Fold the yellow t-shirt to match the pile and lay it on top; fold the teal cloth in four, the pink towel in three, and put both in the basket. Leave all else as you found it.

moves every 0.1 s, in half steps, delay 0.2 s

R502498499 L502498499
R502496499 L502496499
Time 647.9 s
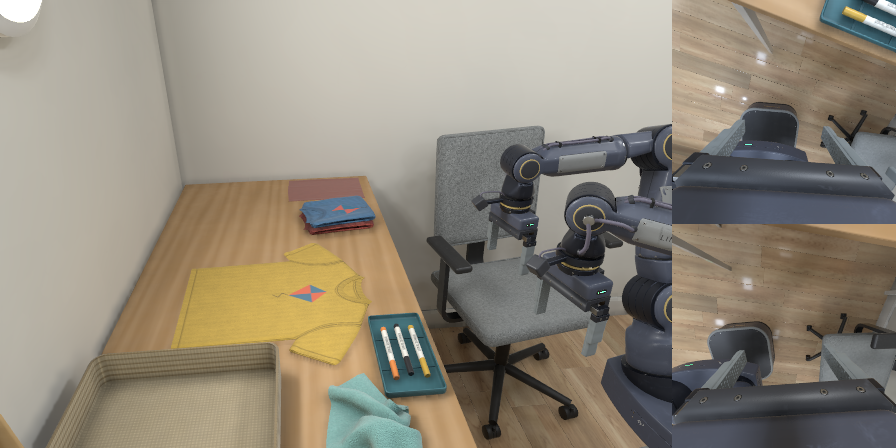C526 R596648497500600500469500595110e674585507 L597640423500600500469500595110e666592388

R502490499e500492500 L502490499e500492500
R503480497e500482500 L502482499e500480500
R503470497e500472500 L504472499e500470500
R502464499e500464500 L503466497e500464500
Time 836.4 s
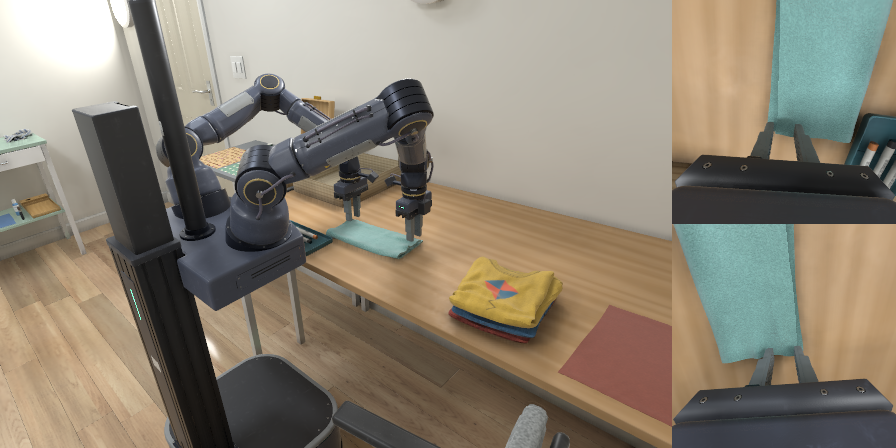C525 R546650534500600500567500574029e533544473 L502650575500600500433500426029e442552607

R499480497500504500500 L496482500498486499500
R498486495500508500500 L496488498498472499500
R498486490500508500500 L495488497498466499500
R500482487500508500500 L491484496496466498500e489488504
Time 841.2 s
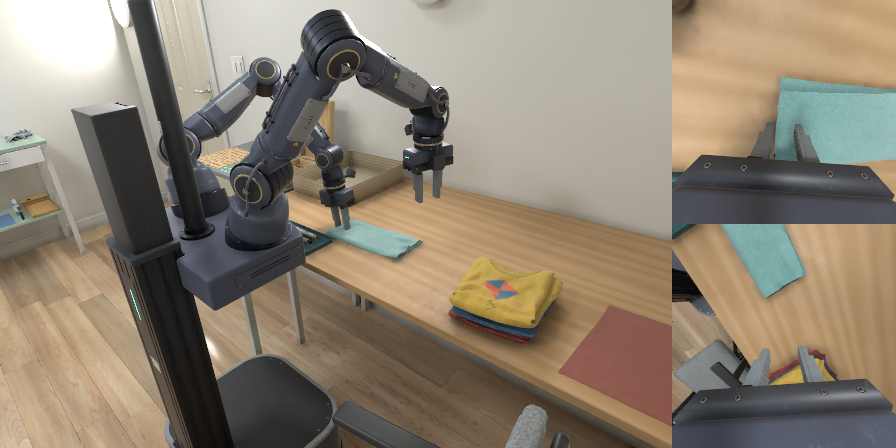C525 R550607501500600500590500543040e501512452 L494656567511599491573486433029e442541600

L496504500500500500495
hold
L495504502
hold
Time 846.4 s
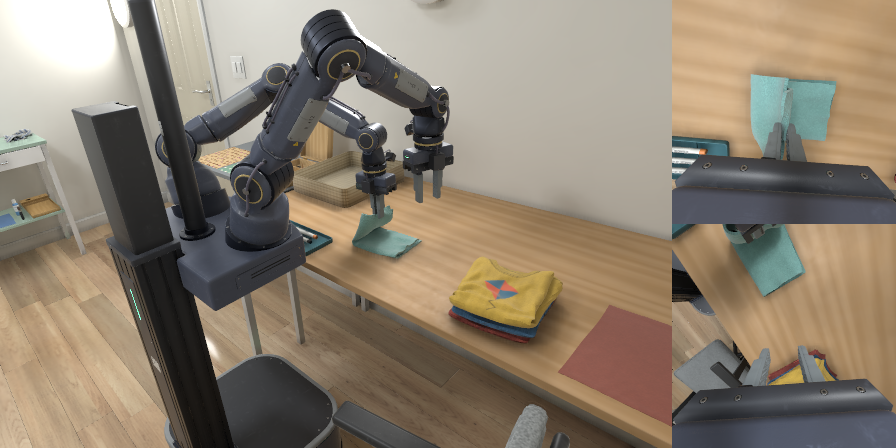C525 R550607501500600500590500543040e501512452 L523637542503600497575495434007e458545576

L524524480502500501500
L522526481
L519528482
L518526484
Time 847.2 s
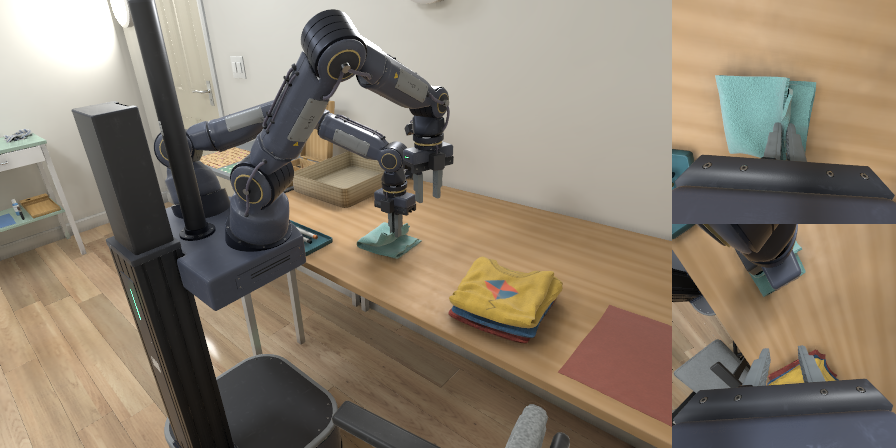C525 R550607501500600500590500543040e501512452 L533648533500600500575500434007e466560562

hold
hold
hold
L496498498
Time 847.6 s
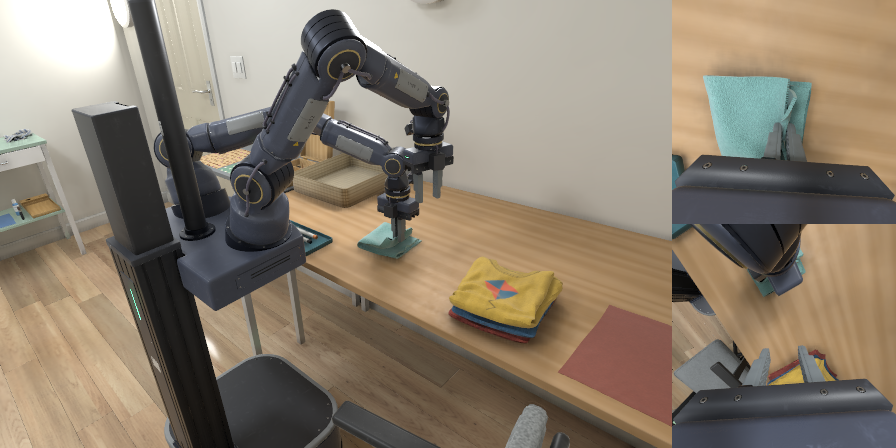C525 R550607501500600500590500543040e501512452 L535651532500600500575500434007e467563560

hold
L495500496
L496502494
L495504491
L496504489500500500505
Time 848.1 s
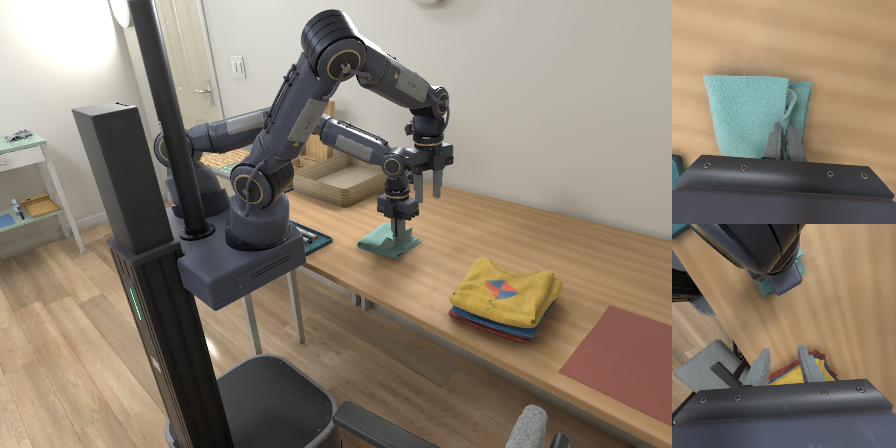C525 R550607501500600500590500543040e501512452 L535651532500600500575500434007e467563560

L497502492
L498500495500500500509
L499500497
L502500496500500500515
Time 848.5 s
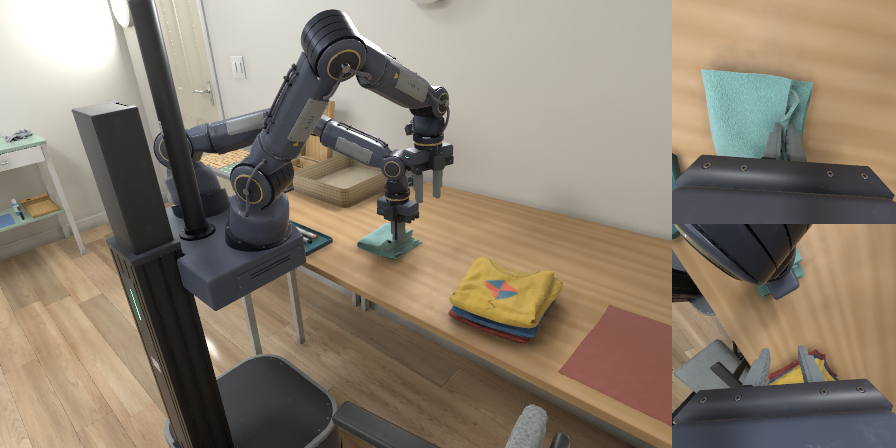C525 R550607501500600500590500543040e501512452 L534652530500600500575500434007e467564558

hold
L502500496
L506500492500500496500
L510500487497500492500
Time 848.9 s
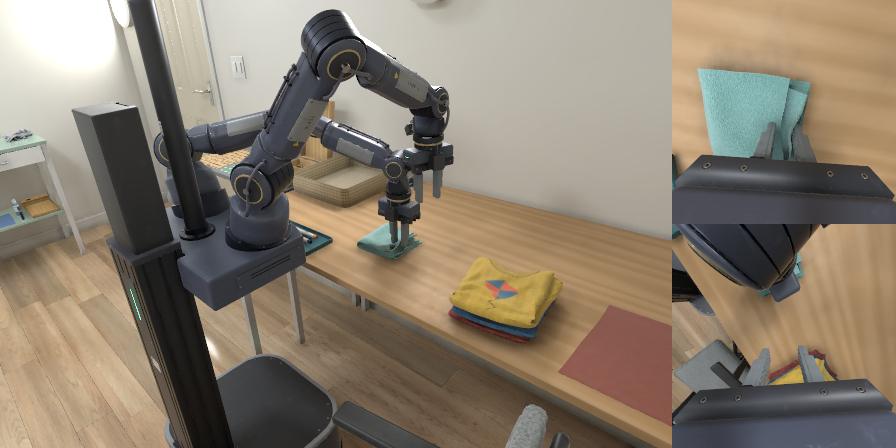C525 R550607501500600500590500543040e501512452 L535652529500600500575500434024e467565557

L513498486497500492500
L515498483497500492503
L512500484499500493500
L508498488499500493500
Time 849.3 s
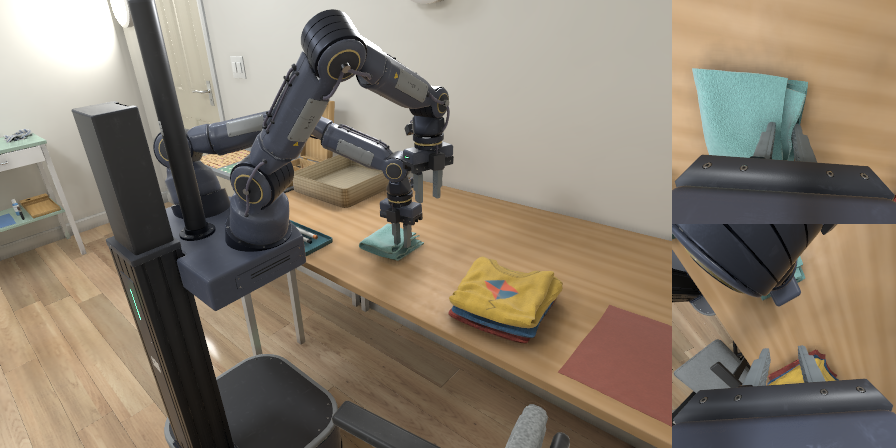C525 R550607501500600500590500543040e501512452 L537652527504600499575496434024e467566556

L503488495
L498476499499500497500
L495464502e494478513
L494456504500500500503e493478515
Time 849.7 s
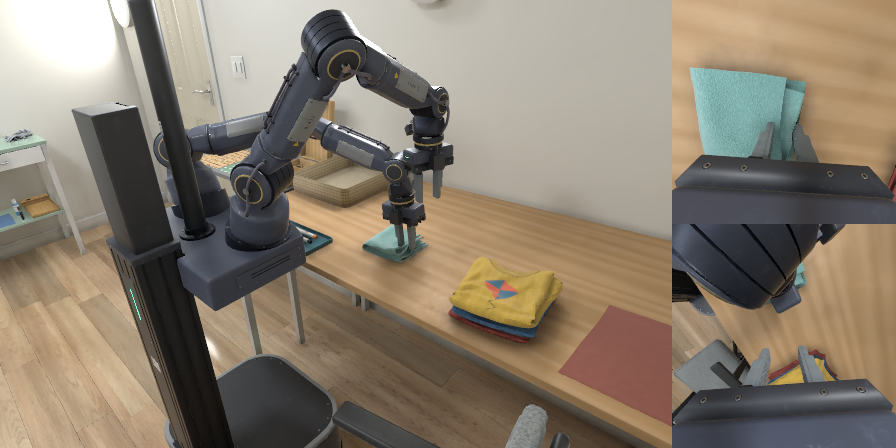C525 R550607501500600500590500543040e501512452 L540651524508600498574493434027e467564555

L491456505
L491462505
L483472512
L475484521501500503500
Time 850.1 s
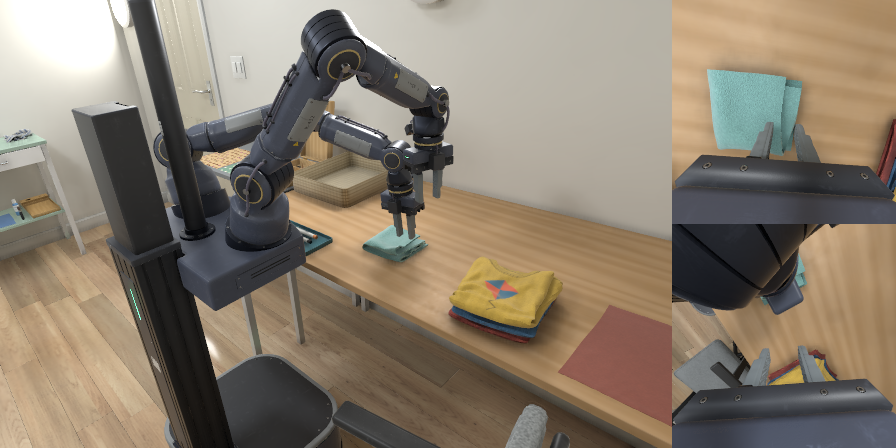C525 R550607501500600500590500543040e501512452 L539642525509600498574492434030e466558558

L464488534502500505500
L456488543500500504500
L449490549500500504500
L444492554502500505503
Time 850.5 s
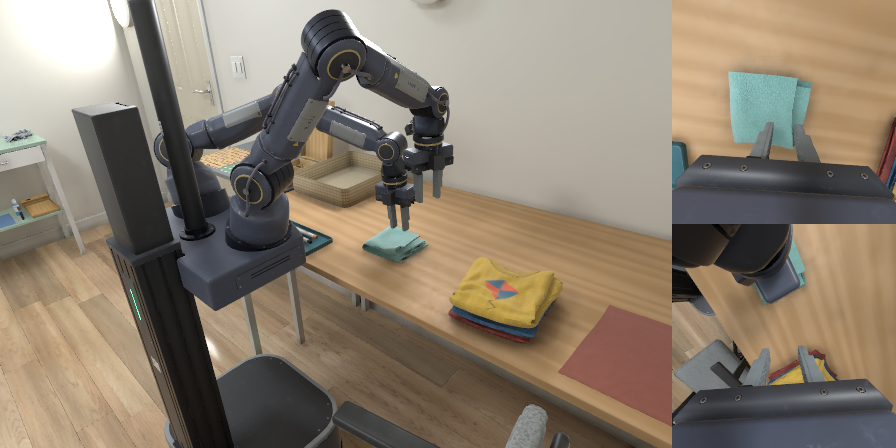C525 R550607501500600500590500543040e501512452 L533639531506600499575494434030e463551565

L447492548502500505500
L450492545502500505500e477478545
L463496531500500504500e485490533
L476498522500500504500
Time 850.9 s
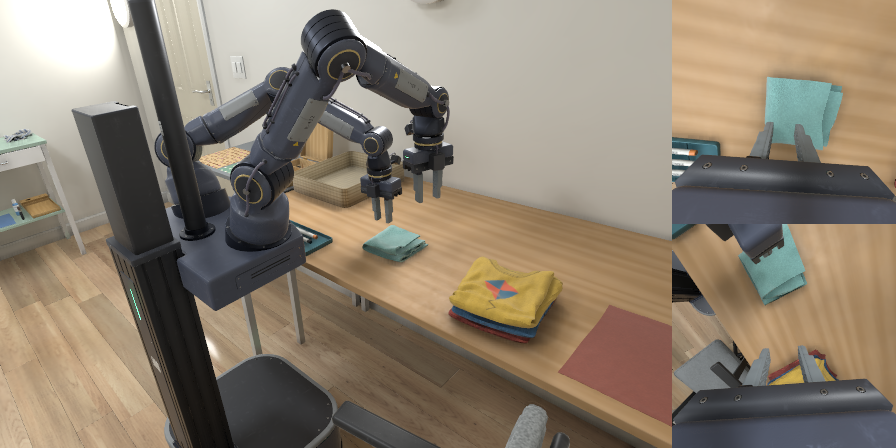C525 R550607501500600500590500543040e501512452 L524638540504600500575497434030e459545573

L486498511
hold
hold
hold
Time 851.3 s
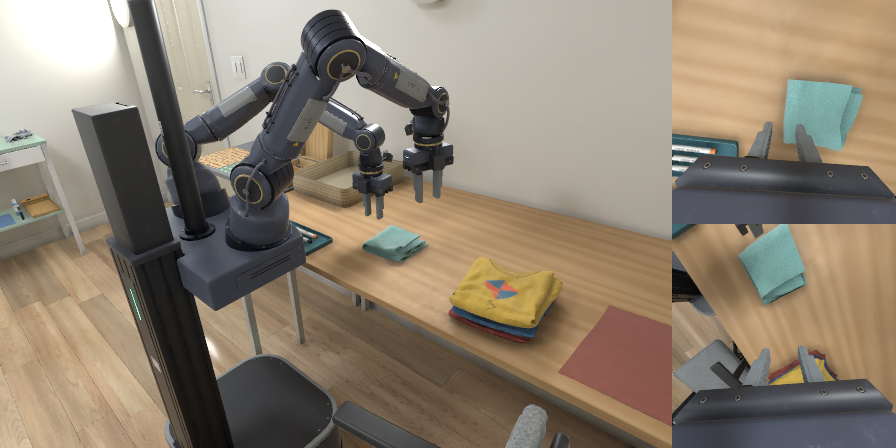C525 R550607501500600500590500543040e501512452 L518637545501600500575499433033e456543578

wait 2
R495502502501514503500 L495496502
R493504506500530504497 L492494507
R490510511500536504500 L485492513500502500500
R490516517500536504500 L479492517
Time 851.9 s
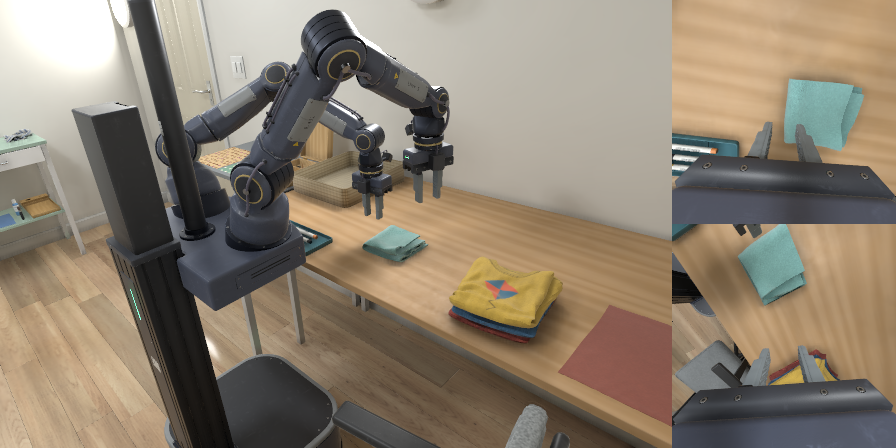C525 R550608502499600501593501536040e502512452 L518637546501600500575499433033e455542579

R487522523500536504500 L475488521
R486526526500534504500 L472486527
R484530530502534505500 L469486530
R483532532502536505497 L464486530500502500500
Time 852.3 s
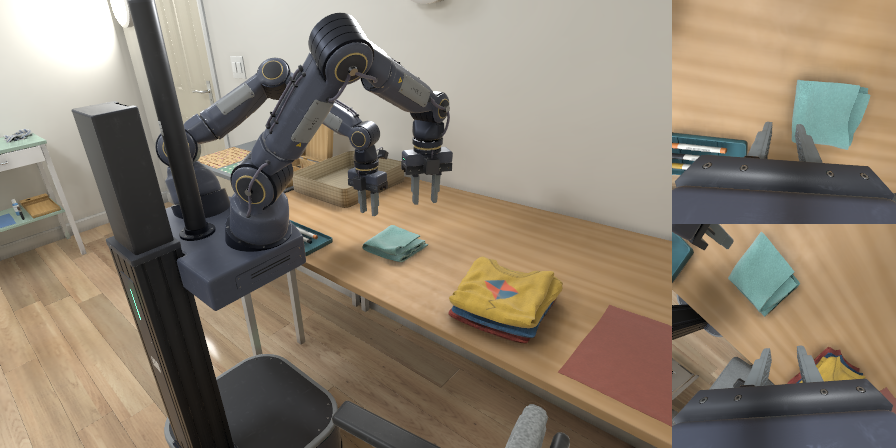C525 R549611505496600501599504513037e505514454 L514636549501600500574499433033e453540581

R482536534500536504500e532524512 L463484531
R481538535501536503500 L462482533
R482540534501536503500 L465482532
R482542534502536505497 L465484532
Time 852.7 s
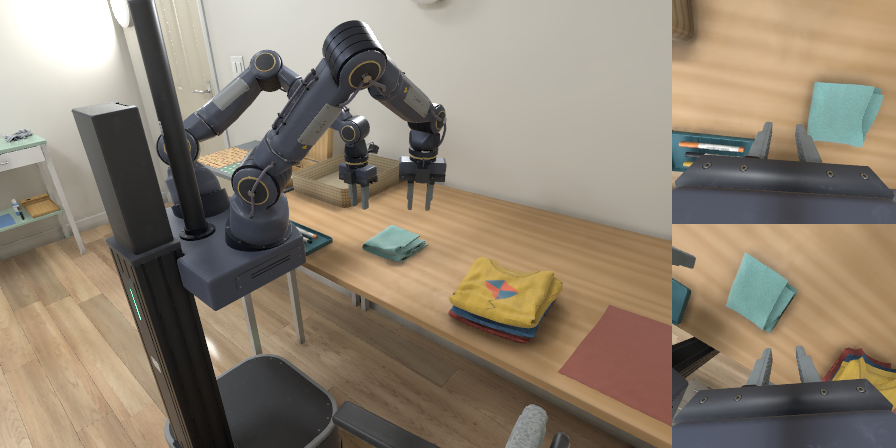C525 R546618512493600503599508487034e511518456 L508633556501600500573499432033e447534587

R482542534502536505500 L466486531500502500500e472488527
R484542530500534504500 L470486526
R485540528500534504500 L474488523
R486540525503536503500 L476490518
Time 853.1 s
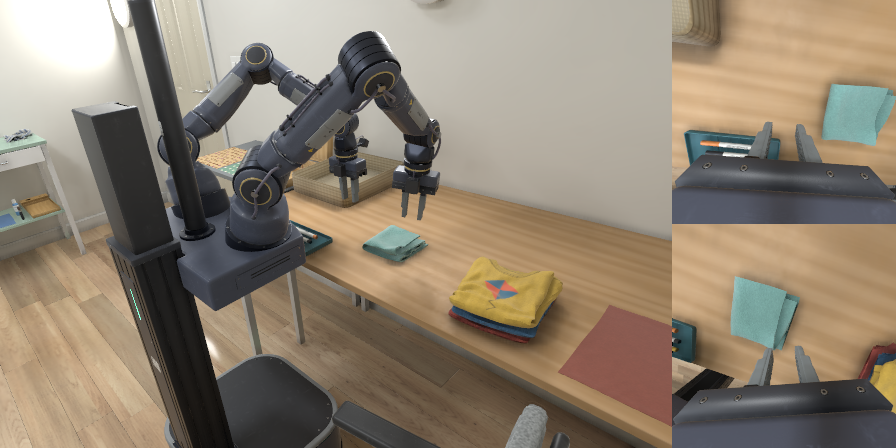C525 R542628519490599506591511461031e517522461 L501630563501600500573499432033e440530592

R487536518503536503500 L483492514
R489534515500532504497 L490494508499502502500
R490534511499520502500 L494498504
R492534507500508500500
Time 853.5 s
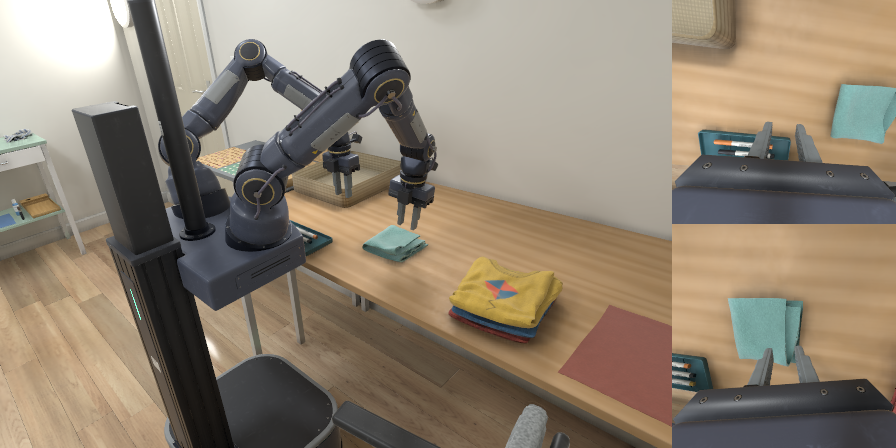C525 R540637524489599510577515438031e521526466 L496628567501600500573499432033e435527595

R490534507 L497498501
R491534505e520528509
R494530504
R496528500
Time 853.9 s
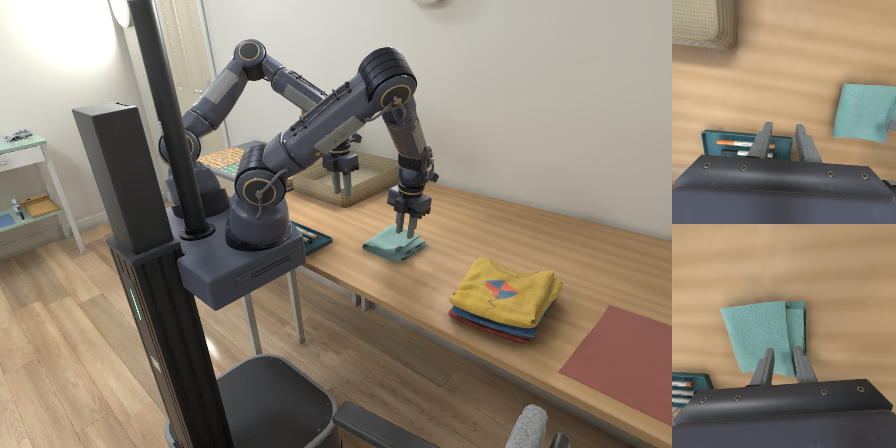C525 R538646527489599511571516431028e526532470 L496627567500600500572500431033e435527596

R497524501
R497522501
R497516501
R498512499500500500494
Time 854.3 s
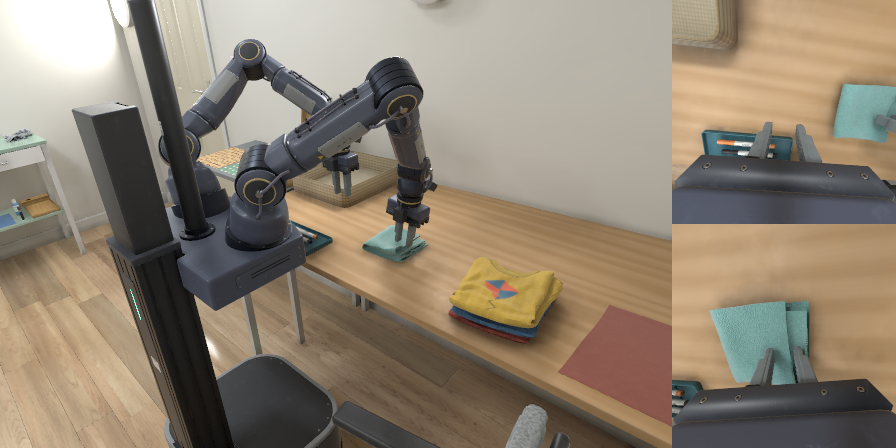C525 R538651527489599511571516432028e528535471 L496627567500600500572500431033e435527596

R496506500
R494502504500500500490
hold
R491502505500500500490
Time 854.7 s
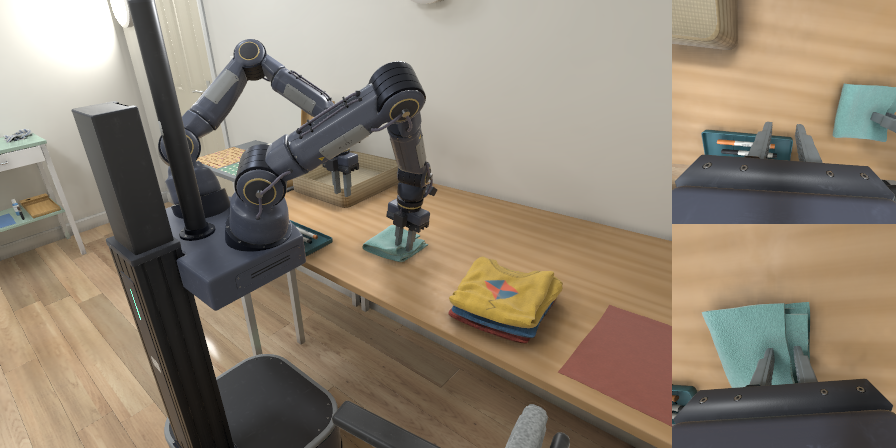C525 R538654527489599511571516432028e529537472 L496627567500600500572500431033e435527596

R491500505500500500494
R491500505500500500492
R491500505500500500494
R492500503
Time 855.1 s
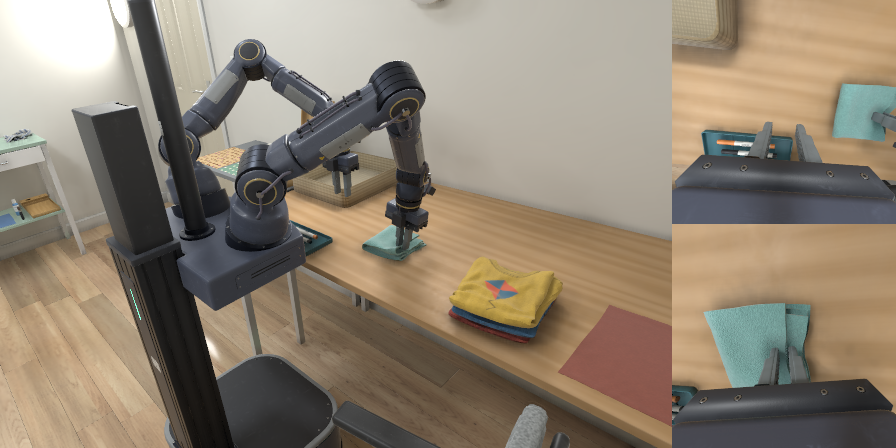C525 R537654528489599511571515432013e529536473 L496627567500600500572500431033e435527596

R495500502500500500495
hold
hold
R496500500
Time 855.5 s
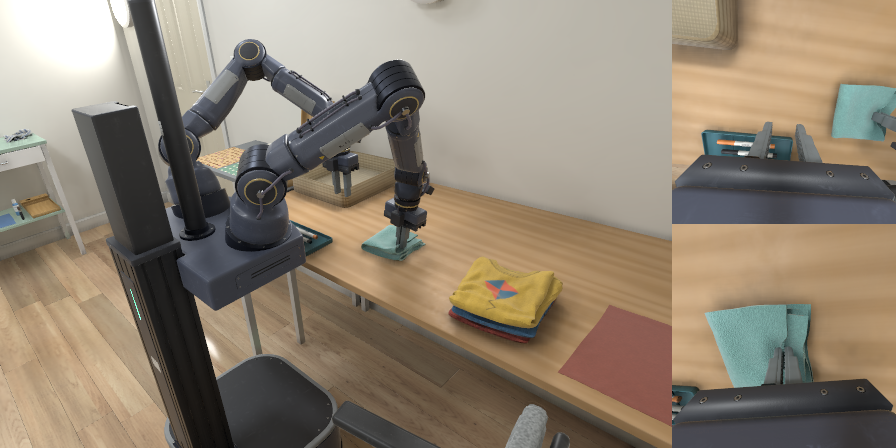C525 R536654529489599511571515432003e529536474 L496627567500600500572500431033e435527596

R496490500
R496478498
R498466499
R498460499
R498462499
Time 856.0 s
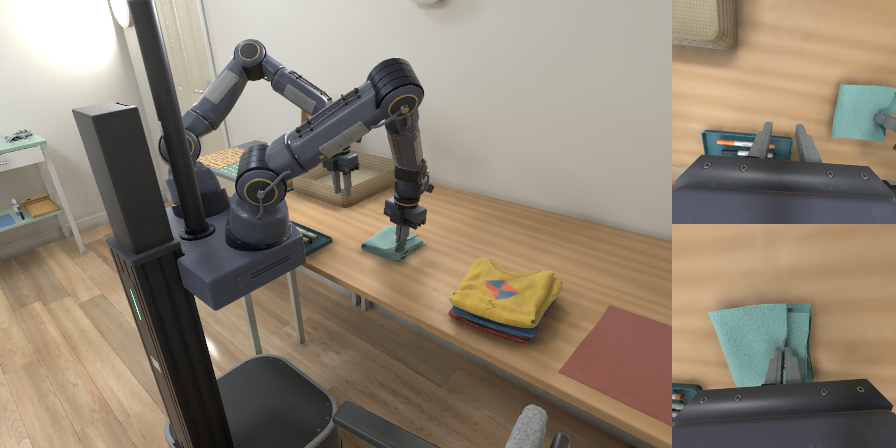C525 R536652529489599511571515431003e528535473 L496627567500600500572500431033e435527596

R499470497
R498484499
hold
hold
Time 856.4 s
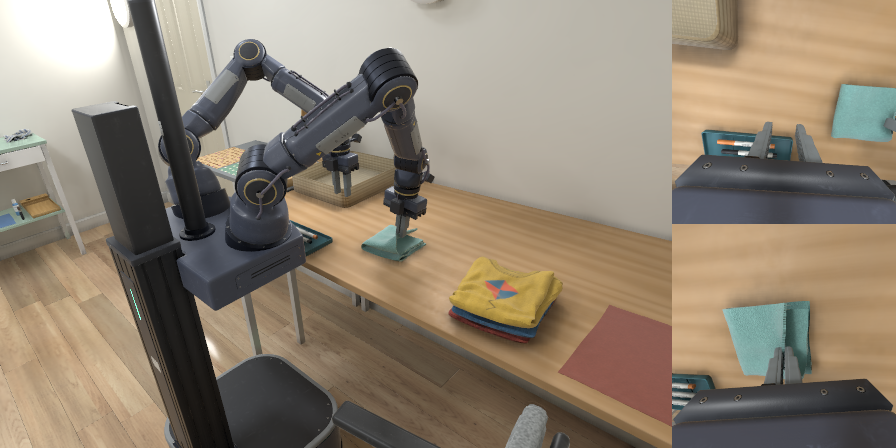C525 R536644528489599511571515431003e525530471 L496627567500600500572500431033e435527596

R498498499
hold
R500498496
R503500493
R507502490
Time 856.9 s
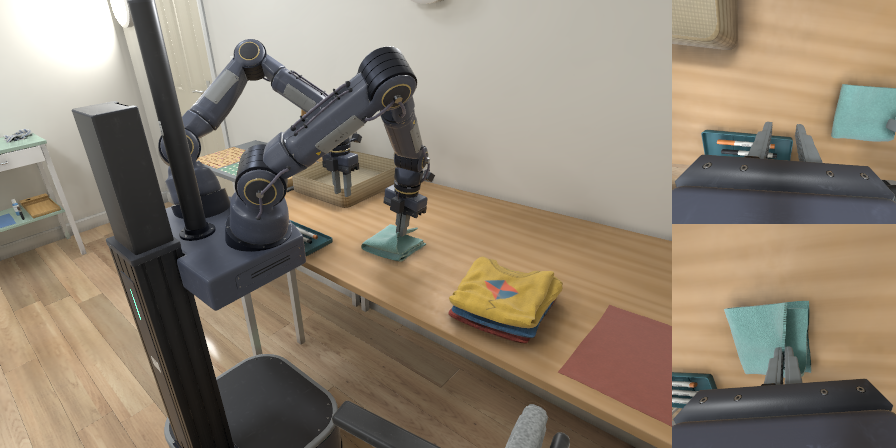C525 R536644528489599511571515432003e525530470 L496627567500600500572500431033e435527596

R509504486
R509504486
R507504485502500501500
R506506487505500504500
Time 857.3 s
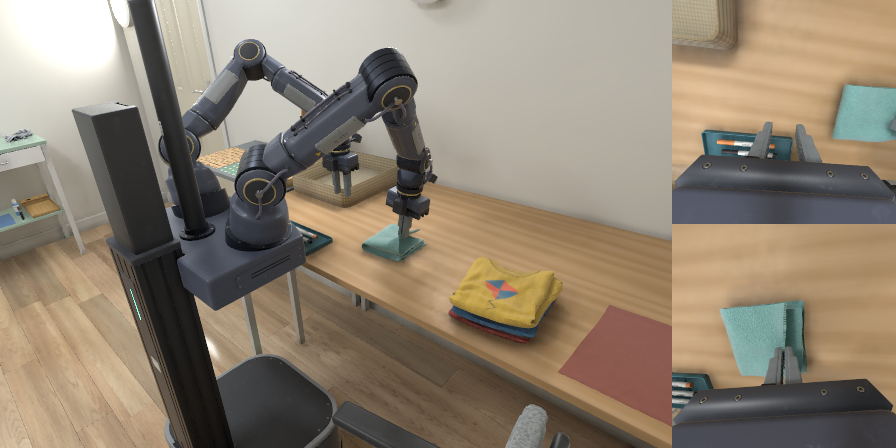C525 R538645526489599511571515432003e525530469 L496627567500600500572500431033e435527596

R504510491508500506500
R503514493509500509500
R503516493509500509500
R503516495509500509500
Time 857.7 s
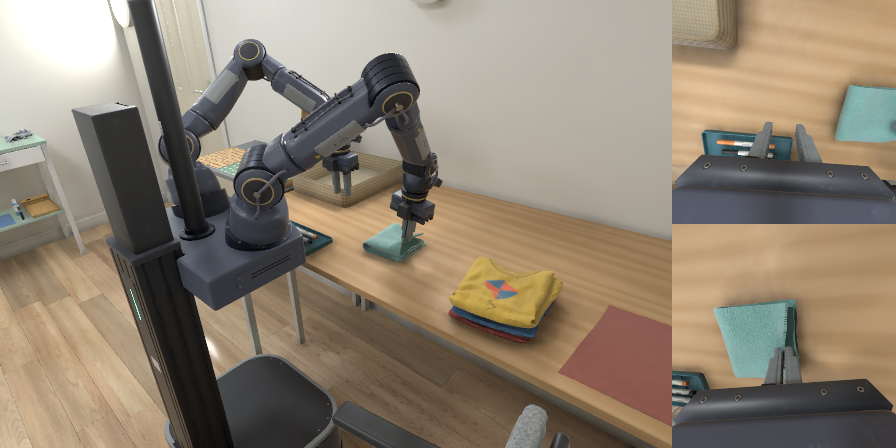C525 R540647523486598514571520432003e526534464 L496627567500600500572500431033e435527596

R503514495509500509500
R499508497509500509500
R498504499509500509500
R498502499506500507500
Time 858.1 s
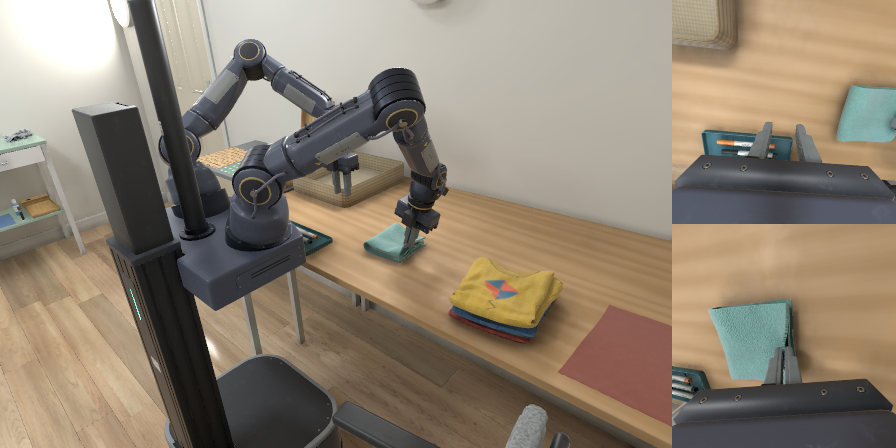C525 R541651522479595521569530434003e528540459 L496627567500600500572500431033e435527596

hold
hold
hold
hold
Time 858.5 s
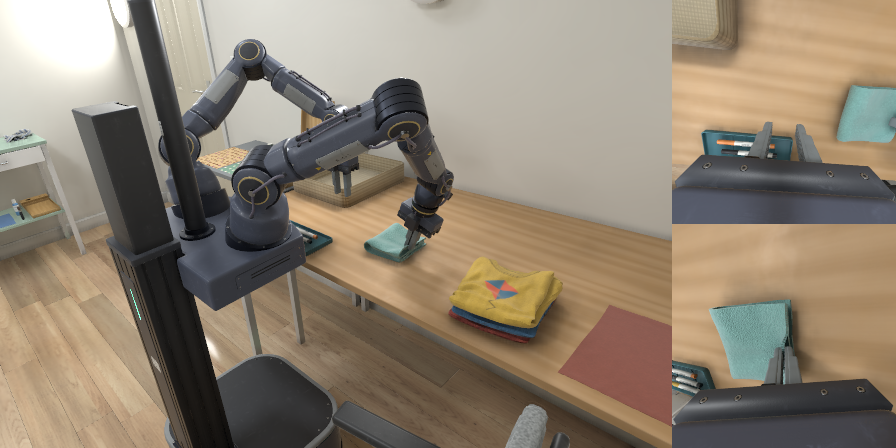C525 R541651522475594524568535435003e529542458 L496627567500600500572500431033e435527596

R497498501500500500510
R498498499500500500505
R496498498500500500508
Re502506496
R498498499
hold
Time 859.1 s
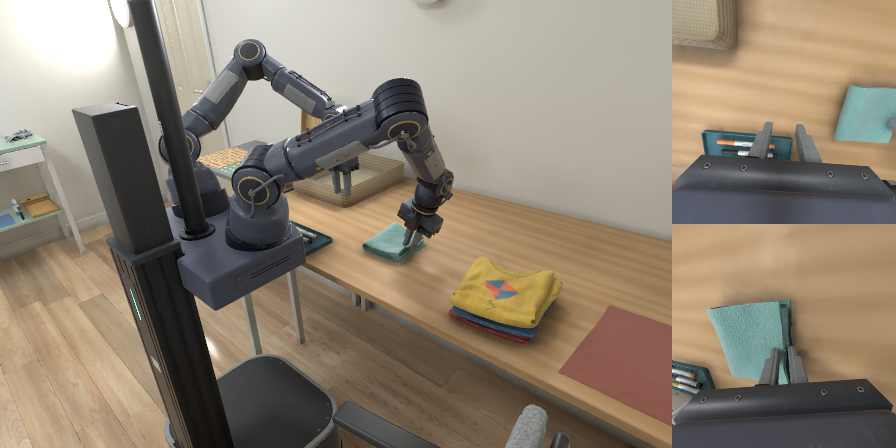C525 R541651522475594524568534435012e529542458 L496627567500600500572500431033e435527596

R498498499500500500505
hold
R500496500
R502488496
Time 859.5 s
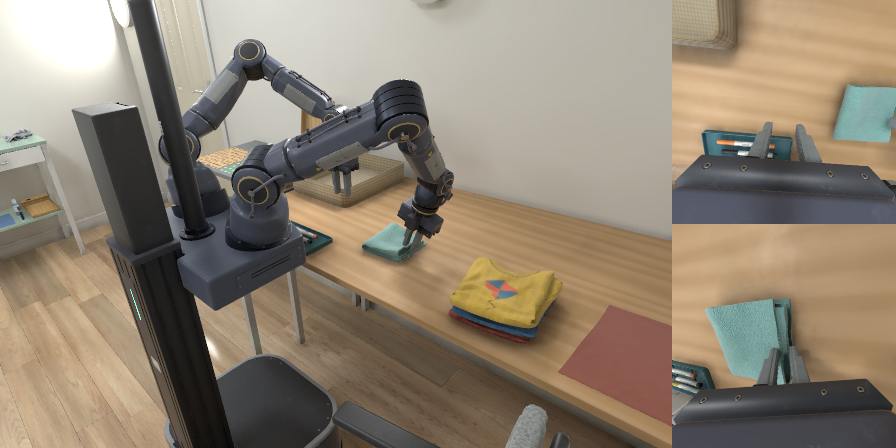C525 R541651522475594524568535435016e529543457 L496627567500600500572500431033e435527596

R505480494501500498503 L498500499501500498503
R508470488 L501502494499500497500
R511460485 L507504490495500496500
R514454484 L516508481494500493500
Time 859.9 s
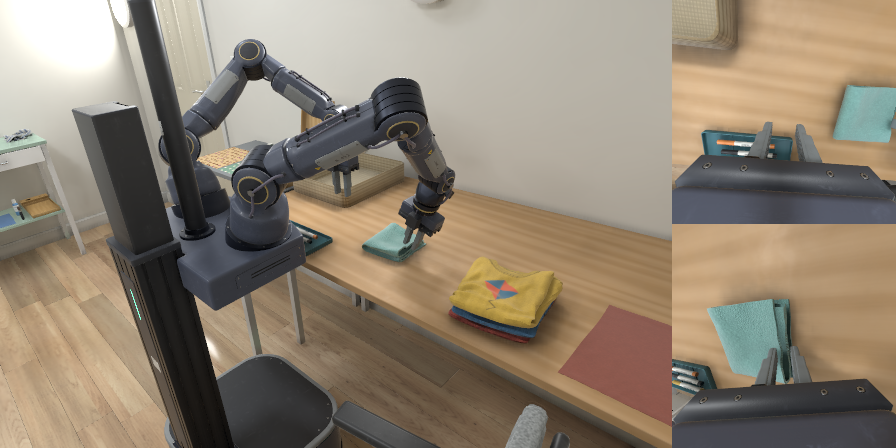C525 R542649521475594524568534435019e527540455 L496627567501600500572499431033e435527596

R513454486498498499505 L523514475494500493500
R509454480495494496500 L529520467494502495500
R507450475492488490503 L536522461494502493500
R502446468491486487500e467458491 L537524458494500493500
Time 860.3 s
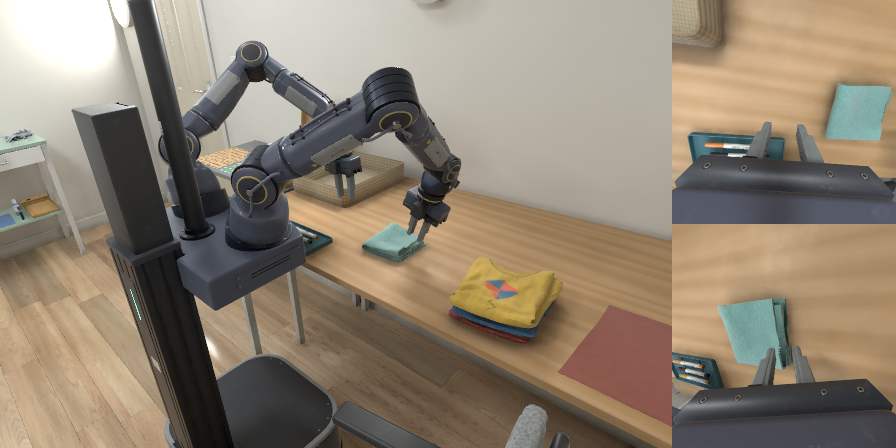C525 R545640518476594524568534435024e524536454 L499629564504600496572494431036e437529595

R496442461491486487503e459454488 L540524457494500493500
R492440455492486488500 L540524457494500493503e536538484
R491438452492484488504 L541526455494500493500
R490442451490486489500 L539524459494500493500
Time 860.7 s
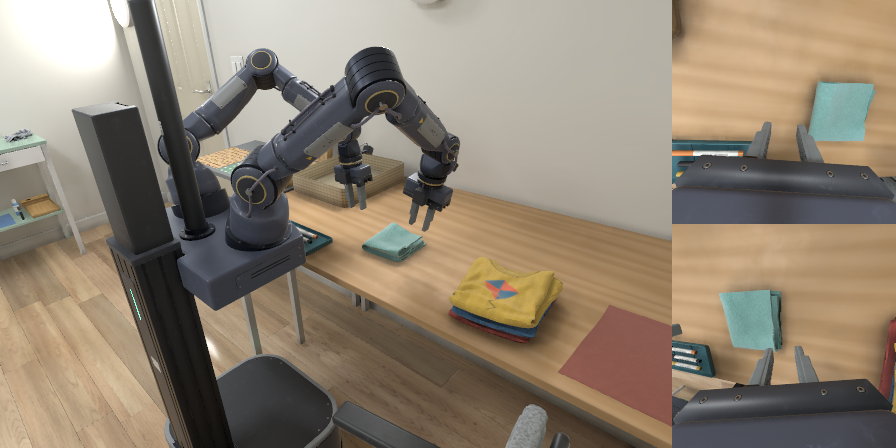C525 R546629511482597516576524440030e517526452 L508635555508599492571488431036e445535591

R489444453491486487503 L536522460494502493500
R486452458491486487500 L531518466494502493500
R488458464491486487503 L527516471494500493500
R492468474492486488500 L518510480494500493500
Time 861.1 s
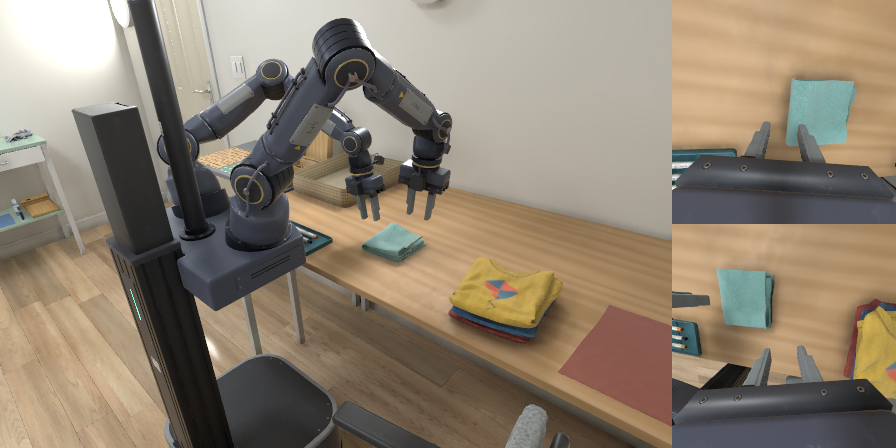C525 R545617501490599508584513448037e503514451 L517641546512598488570483431039e452542587

R495480482492486490500 L510506487494500493500
R496490489494490493500 L505502494
hold
R498498499
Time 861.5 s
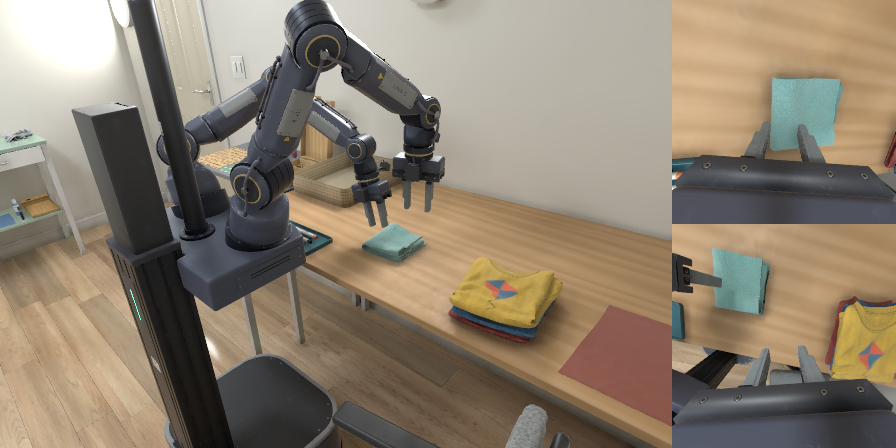C525 R543610494500600500591501458040e493507453 L522644541517597483569476432039e454546585

hold
hold
L495506502
L494516504
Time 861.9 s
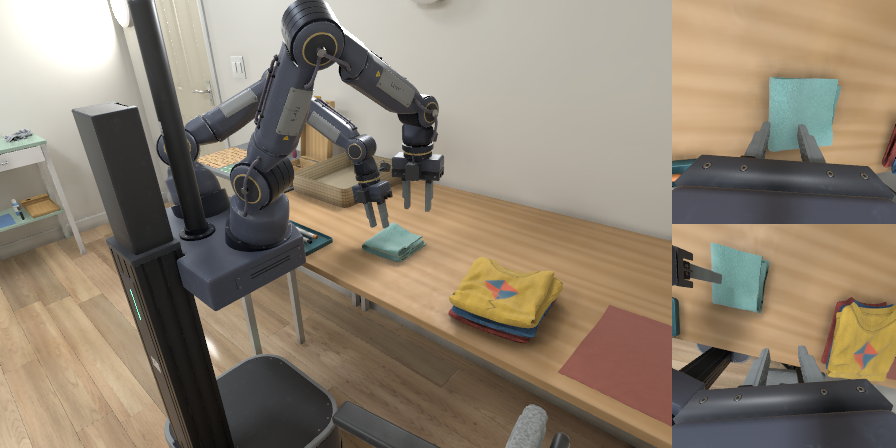C525 R543610494500600500591500458040e493507453 L522644540517597483569476432039e454546585

L496526505
L497530503
L497526503
L497522501
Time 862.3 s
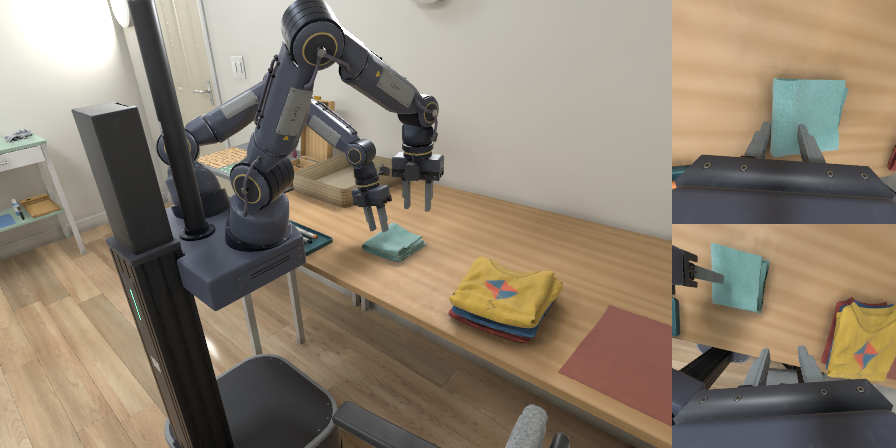C525 R543610494500600500591500458040e493507453 L522648541517597483569476432039e455548585

L496522498
L496520498
L497514501e504518506
L497510501e502518510
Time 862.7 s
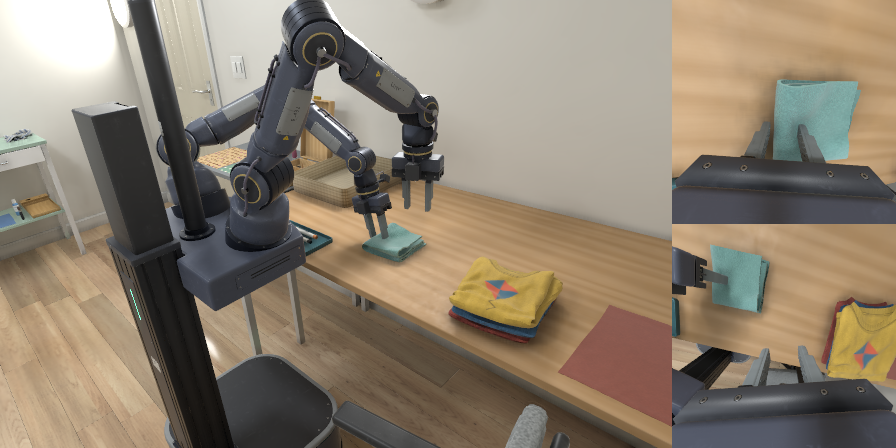C525 R543610494500600500591500458040e493507453 L521654541517597483569476432039e457551585

Le502506501
L498502499
hold
L497500501500500500494
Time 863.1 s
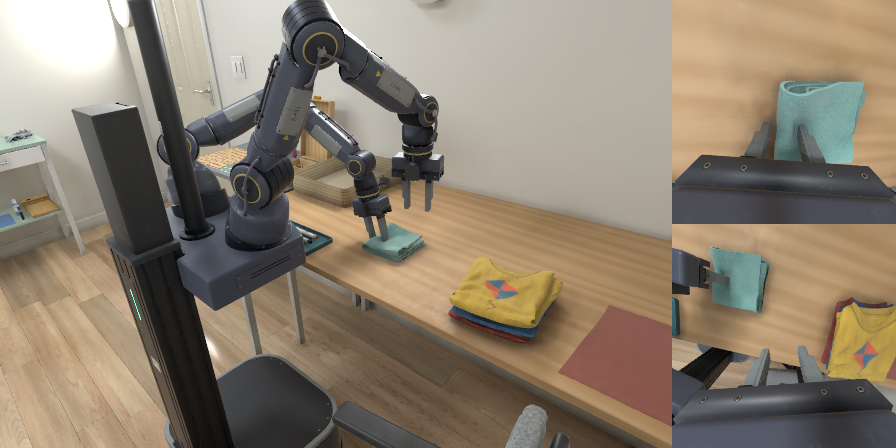C525 R543610494500600500591500458040e493507453 L521655541518597483569476432039e457553586

hold
L498500499
hold
L497500501500500500495
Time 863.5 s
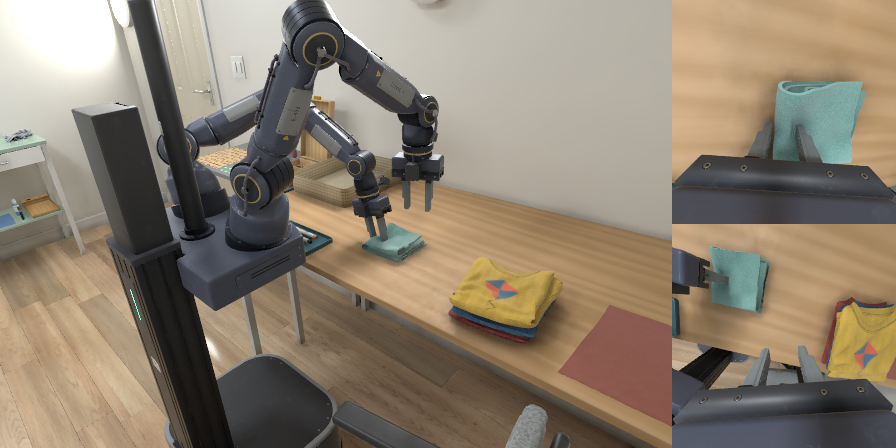C525 R543610494500600500591500458040e493507453 L522655541518597483569475432033e457553585

hold
hold
L497500501500500500493
hold
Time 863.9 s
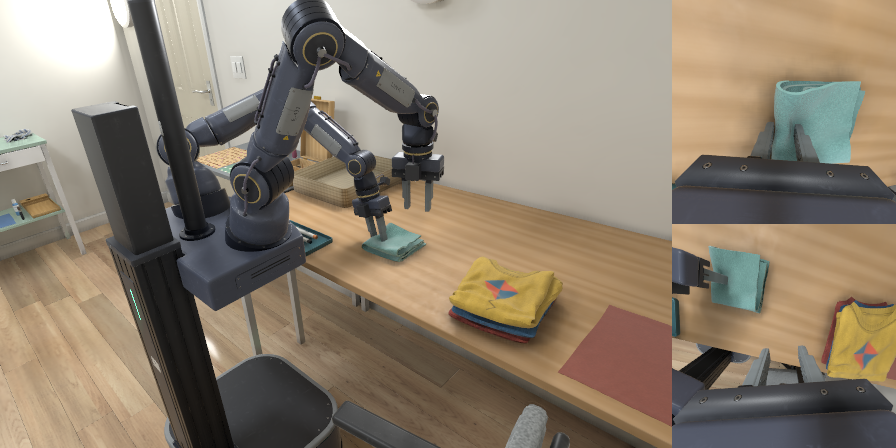C525 R543610494500600500591500458040e493507453 L522655541518597483569475432028e457553586

hold
L496500500502500501495
hold
hold
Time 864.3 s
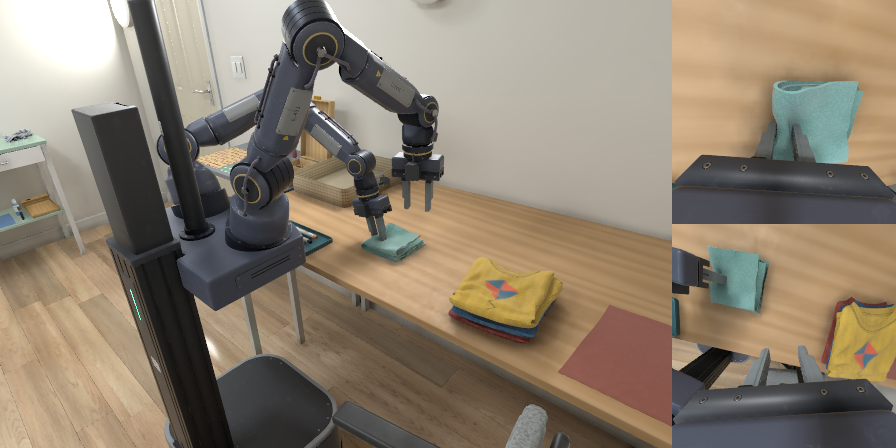C525 R543610494500600500591500458040e493507453 L522655541518597483569475432018e457553586

hold
L497500501500500500494
hold
hold
hold
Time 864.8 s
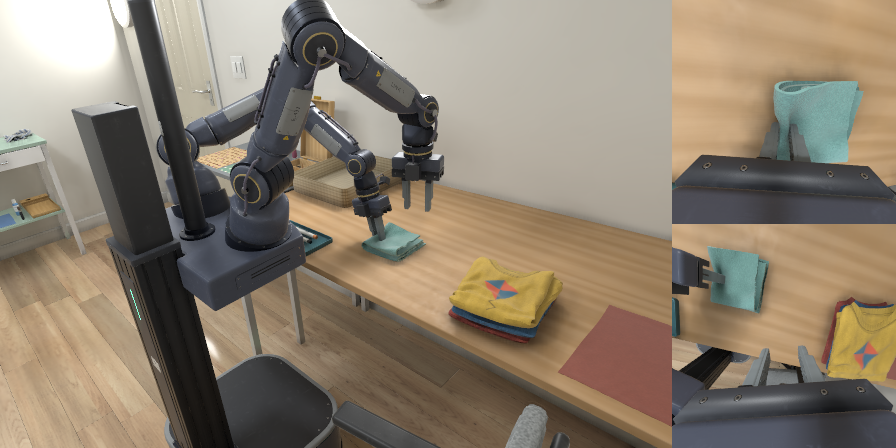C525 R543610494500600500591500458040e493507453 L522654541518597483569475432014e457552586

L496502500500500500493
L496502500500500500493
L497502501499500502495
L497502501499500502495
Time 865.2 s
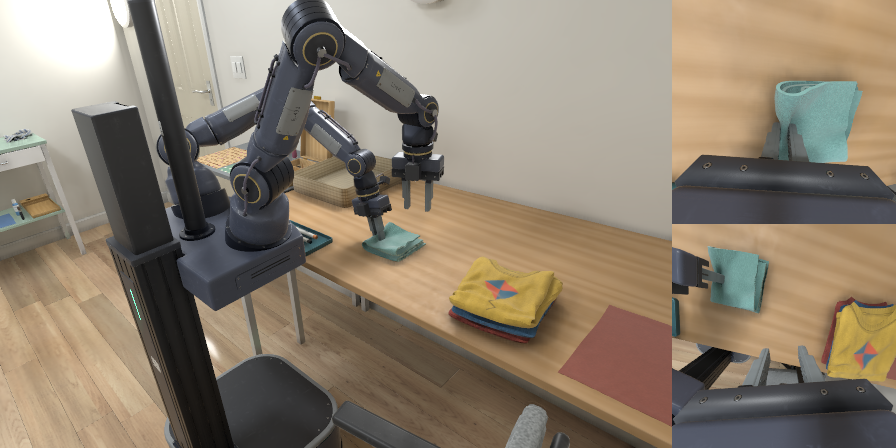C525 R543610494500600500591500458040e493507453 L522654541518597483569475432011e457552586

L496504500502500501495
hold
hold
hold
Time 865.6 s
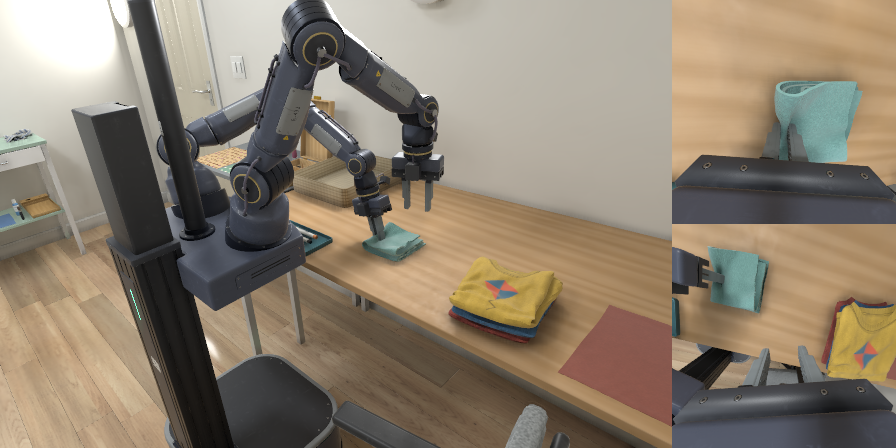C525 R543610494500600500591500458040e493507453 L522654541518597483569476432010e457552585

L497498501
L498492499
L499482497
L503470495
L503458493
